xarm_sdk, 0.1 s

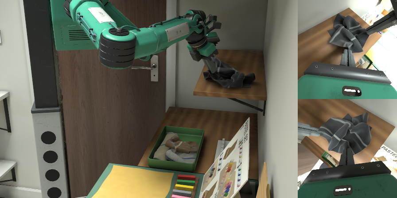R 540 -335 1201, 48 21 -85, 41 -91 0, 2. L 581 -211 1199, 22 -66 -72, -95 -30 -1, 2. Base. Camera 113 -1744 1629, 12 93 -35, 99 -13 -1
right.set_servo_cartesian([540.0, -335.0, 1200.6, 179.9, -31.6, 24.0])
right.set_gripper_position(18)
left.set_servo_cartesian([580.9, -211.3, 1199.4, -179.2, -44.2, -72.9])
left.set_gripper_position(15)
base.move(0.0, 0.0, 0.0)

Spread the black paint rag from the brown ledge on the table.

right.set_servo_cartesian([537.0, -327.9, 1219.4, 180.4, -32.5, 23.2])
right.set_gripper_position(24)
left.set_servo_cartesian([581.2, -197.6, 1217.9, -179.3, -44.2, -72.5])
left.set_gripper_position(24)
base.move(0.0, 0.1, 0.0)
